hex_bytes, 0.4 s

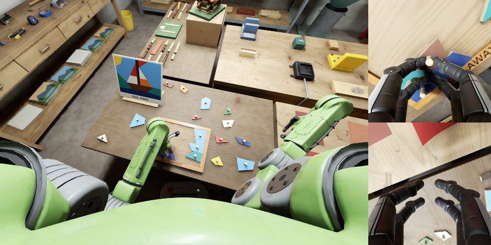R 538 670 283, 0 100 0, -58 0 -81, 17, tips 18 -17 146, 18 17 147, -18 17 146, -18 -17 146. L -104 747 232, 0 100 0, 45 0 -89, 8, tips 18 11 147, 18 -13 148, -18 -6 146, -18 6 146. Base. Head 0 62. Camera 781, 0 88 47, 100 0 0

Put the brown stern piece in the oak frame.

800800800800800800DCC8008008008008008008008008008008008007FC7FE800800800800E2A80086881C80077582980079581080086A810800800800800800
